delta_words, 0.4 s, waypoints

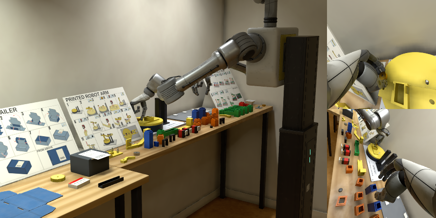R 229 412 2550, 0 100 0, -97 0 -22, 43, tips 14 21 134, 26 80 135, 7 80 135, -11 43 71. L -145 516 2327, 0 100 -1, 100 0 0, 24, tips 15 -30 133, 26 -71 135, 7 -70 134, -11 -45 62. Base. Camera 604, 0 20 98, 100 0 0

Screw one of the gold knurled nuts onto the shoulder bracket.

R left 1 open 1t500500500i500500500m500501500r500500500 L near 2 cw 53 tipright 1t500500501i500500500m500500500r500501502 B500500500
